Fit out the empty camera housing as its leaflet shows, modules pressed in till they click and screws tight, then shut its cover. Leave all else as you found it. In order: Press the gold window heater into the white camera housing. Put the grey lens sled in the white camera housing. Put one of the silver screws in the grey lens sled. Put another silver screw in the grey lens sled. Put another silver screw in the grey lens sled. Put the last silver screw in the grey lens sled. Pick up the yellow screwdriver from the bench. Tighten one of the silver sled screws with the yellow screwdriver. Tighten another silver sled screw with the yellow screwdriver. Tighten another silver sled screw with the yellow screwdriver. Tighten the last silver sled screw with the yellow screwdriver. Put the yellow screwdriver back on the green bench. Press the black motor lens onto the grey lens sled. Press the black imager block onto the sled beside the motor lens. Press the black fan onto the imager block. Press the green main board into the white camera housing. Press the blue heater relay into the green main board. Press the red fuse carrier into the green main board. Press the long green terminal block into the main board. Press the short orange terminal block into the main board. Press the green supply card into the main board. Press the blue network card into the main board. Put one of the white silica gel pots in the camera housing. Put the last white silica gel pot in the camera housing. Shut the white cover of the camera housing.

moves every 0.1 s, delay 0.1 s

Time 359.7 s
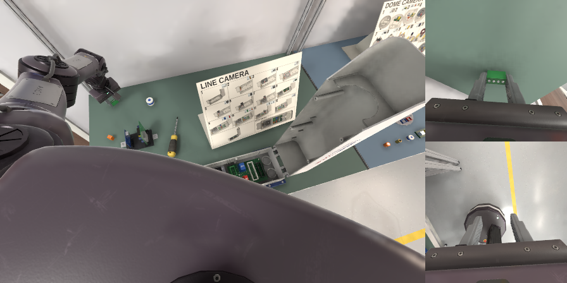C566 R631641200500600499517499401050e591528155 L379686385485598514434500425033e413576316 E520566

L501477498e477474497
L501464498500501500500e472465492
L503455496500503500500e469464487
L506446495500505499500e469464482
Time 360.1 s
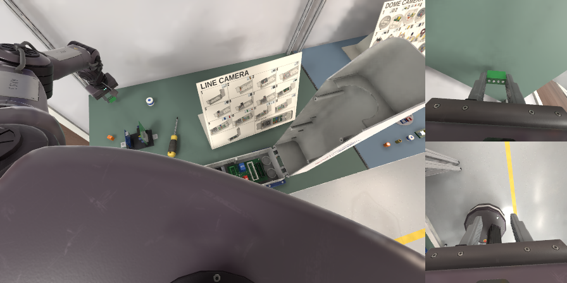C566 R631641200500600499517499401050e591528155 L379677385484598514433500426033e404566314 E520566

L509441494499507499500e474467482
L512441492499510500500
L516445490500515500500
L524455486500524500500
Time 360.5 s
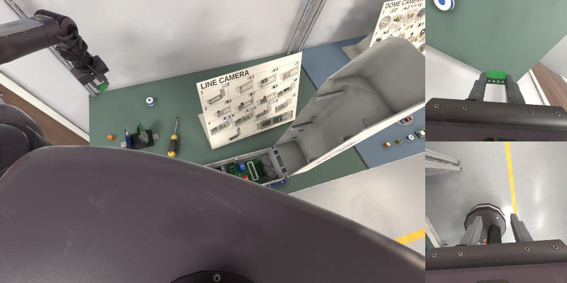C566 R631641200500600499517499401050e591528155 L383652383486598516425500434033e390552305 E520566

L531467482499531500500
L535481480499535500500
L536491480500537500500
L536496480500537500500
